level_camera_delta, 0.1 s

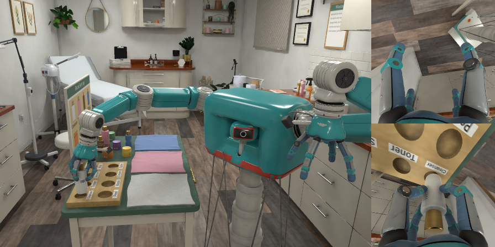R -377 503 968, -21 97 -14, -21 -18 -96, 37, tips 0 -24 123, 26 0 123, 0 26 123, -25 0 122. L 324 290 631, 0 100 0, -66 -1 75, 126, tips 0 73 123, 73 0 123, 0 -73 123, -73 0 123. Base. Camera 1426, 1 29 96, 100 -2 0

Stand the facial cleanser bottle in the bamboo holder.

R497507500500499500486t500511496i484500494m500484494r515500494 L500500500 B500500500
